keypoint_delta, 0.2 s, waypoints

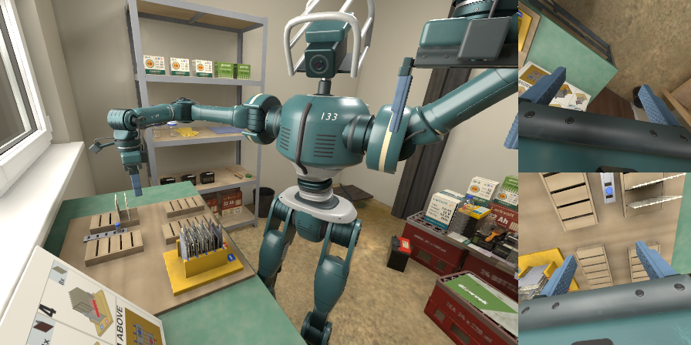R -375 323 670, 3 100 1, -51 0 86, 90. L 245 44 295, 0 100 0, 80 0 -59, 110. Base. Camera 1350, 2 36 93, 100 -5 0

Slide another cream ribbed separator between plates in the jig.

R408519549493501499493499499 B500500500
